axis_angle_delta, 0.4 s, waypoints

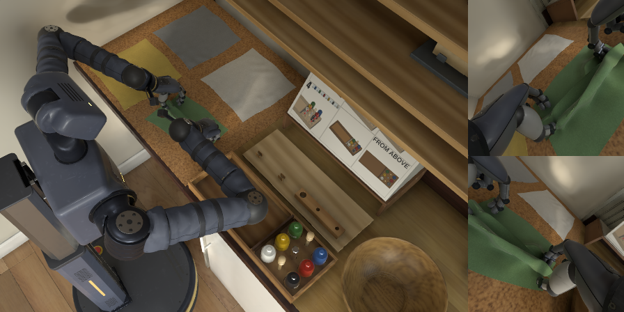R 438 55 15, 0 0 -100, 96 29 0, 29, tips 15 25 124, 23 68 126, 7 69 125, -10 40 66, -21 39 60. L 422 246 14, 0 0 -100, -100 6 0, 32, tips 15 -22 124, 23 -68 125, 6 -69 125, -10 -40 66, -22 -40 59. Base. Camera 67 -691 1332, 27 42 -87, 84 -55 0

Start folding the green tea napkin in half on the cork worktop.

right position: 0.1 0.0 -0.1; rotation: -0.75 0.66 0.05 0.1; gripper: 2.4; thumb: 0.1 0.7 -0.1; index: 0.0 -0.2 -0.1; middle: 0.0 -0.1 -0.1; ring: 0.0 0.0 -0.1; little: 0.0 0.0 0.0
left position: 0.0 0.0 -0.1; rotation: 0.15 0.93 0.33 0.1; gripper: 0.5; thumb: 0.2 -2.0 -0.4; index: -0.1 0.8 -0.1; middle: 0.0 0.9 -0.2; ring: 0.0 0.0 -0.2; little: 0.1 0.0 -0.3
base: 0.0 0.0 0.0
